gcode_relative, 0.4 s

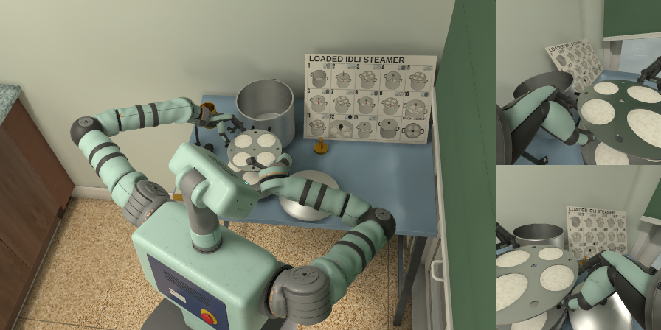R 438 109 180, 15 60 -79, 98 -22 2, 28, tips 13 11 104, 13 68 105, 5 37 62. L 471 272 179, -10 -61 -79, -98 19 -2, 28, tips 12 -11 104, 13 -68 105, 5 -36 62. Base. Camera -315 -500 1412, 45 43 -78, 57 -81 -12

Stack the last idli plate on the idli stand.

T1 G91 G1 X0.4 Y0.3 Z-0.2 A0.0 B0.0 C0.0 S28.0
T2 G91 G1 X0.4 Y0.3 Z-0.3 A0.0 B0.0 C0.0 S27.1
T2 M100 (thumb) 1.2 -0.2 1.0
M100 (base) -1.8 -1.9 1.5
